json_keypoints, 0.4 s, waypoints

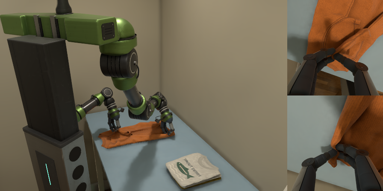R 577 -169 824, -5 -15 -99, 29 94 -16, 0, tips 0 -3 138, 12 8 143, -12 8 142. L 388 114 864, -1 0 -100, -23 -97 0, 0, tips 0 5 141, 12 -8 145, -12 -7 144. Base. Camera -645 -836 1693, 75 52 -39, 56 -83 -3
{"right": {"points": [582.7, -150.2, 942.8, 574.1, -177.9, 826.0, 580.0, -159.1, 822.8], "thumb": [0.0, -3.2, 138.3], "index": [11.5, 8.3, 142.7], "middle": [-11.5, 8.4, 142.2]}, "left": {"points": [389.1, 114.4, 983.9, 385.7, 104.4, 863.9, 390.4, 123.9, 863.9], "thumb": [0.0, 4.9, 140.8], "index": [11.5, -7.5, 144.6], "middle": [-11.5, -7.1, 144.5]}, "base": [0.0, 0.0, 0.000]}

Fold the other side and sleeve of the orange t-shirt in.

{"right": {"points": [583.5, -149.2, 947.9, 573.7, -179.5, 831.8, 579.6, -160.7, 828.1], "thumb": [0.0, 9.8, 132.7], "index": [11.5, -4.6, 138.0], "middle": [-11.5, -4.1, 137.8]}, "left": {"points": [388.9, 114.4, 984.0, 385.6, 104.4, 864.0, 390.3, 123.8, 863.9], "thumb": [0.0, -11.5, 131.5], "index": [11.5, 8.2, 137.2], "middle": [-11.5, 8.3, 136.8]}}
